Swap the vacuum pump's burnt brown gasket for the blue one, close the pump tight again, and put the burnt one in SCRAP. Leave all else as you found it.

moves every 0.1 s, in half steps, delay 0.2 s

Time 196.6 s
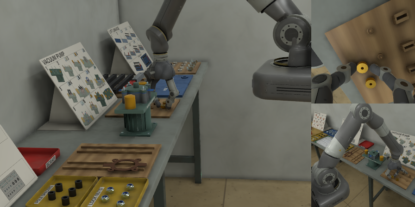C515 R500623701500600500423500564027t500474676i530624657m500524678r470625657e548479657

Rt500504498i500497503m500494498r500497503
Ri500493506r500493506
Rr500493506
Ri500495504r500494505
Ri500495504r500494504
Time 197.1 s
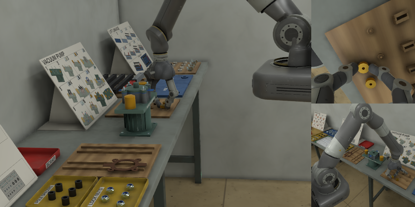C515 R500623701500600500423500564020t500478676i530622659m500521678r470622659e548479657

Ri500494504m500494498r500495504
hold
R500486500i500497502r500495503
R499466498500496500500i500496503r500498501
R491442486498472501500
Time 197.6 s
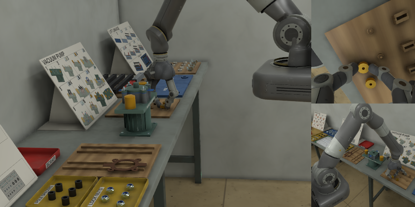C515 R500623701500600500423500564020t500478676i530612667m500521678r470614666e548479657

R479424475500438500500i500497502r500497501
R472414465500414500500
R470410461499404498500
R468410462499402498500
R467410460499402498500
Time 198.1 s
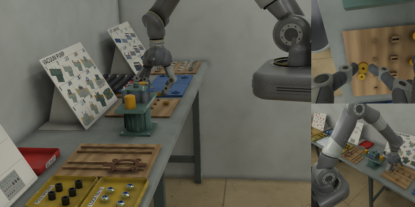C515 R496606696499600500404499527020t500478676i530609669m500521678r470608669e557471654

R467416456499402498500
R467424451500402500500
R466440443500402500500
R465456433499402498500
R463474425499402498500
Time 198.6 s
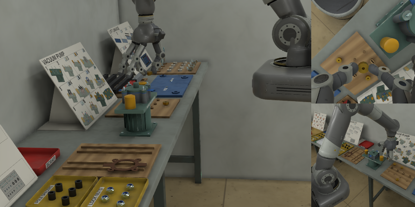C515 R487582684499600501423500437020t500478676i530609669m500521678r470607669e567464650

R463492416499402498500
R463504411500402500500
R462510408500402500500
R462510405498404501500
R462510405498404501500e469516491
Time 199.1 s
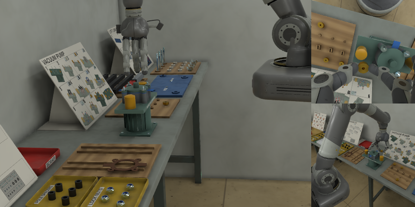C515 R477576662500600500508500400020t500478676i530609669m500521678r470607669e565464648

R467510418500416500500e471516490
R476508436500434500500e475514494
R486504462498460501500
R493500486
R499500498498498501500
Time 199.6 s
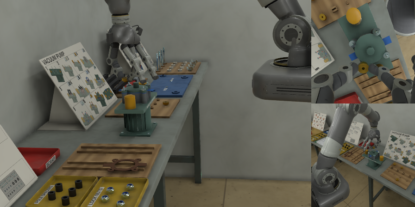C515 R468579638501600501579500439020t500478676i530609669m500521678r470607669e557468646

hold
hold
R501506502
R499516503
R497522504
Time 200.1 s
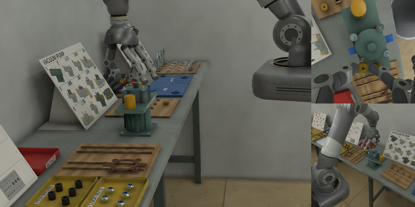C515 R467579637500600500583500445020t500478676i530609669m500521678r470607669e556469647

R498520501
R500510500501528502500
R501502502501570502500
R503500501500594500500
R503500501500602500500
